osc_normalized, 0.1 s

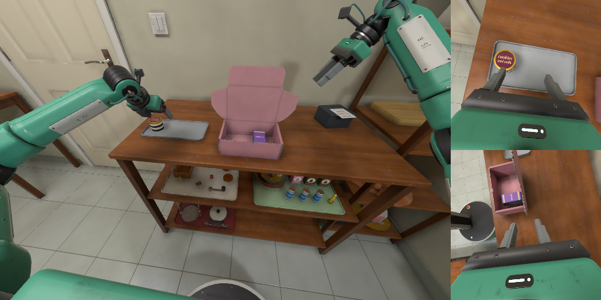R 721 -227 251, 1 55 -84, 100 -1 0, 40. L 671 368 100, 60 0 -80, 0 -100 0, 85. Base. Head 8 40. Camera 139 13 398, 76 11 -65, 14 -99 0

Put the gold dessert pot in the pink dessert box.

[0.000, 0.000, 0.000, 0.000, 0.000, 0.000, 0.28, 0.016, 0.102, -0.009, 0.000, 0.000, 0.000, -0.56, 0.000, 0.000, 0.000, 0.000, 0.000]
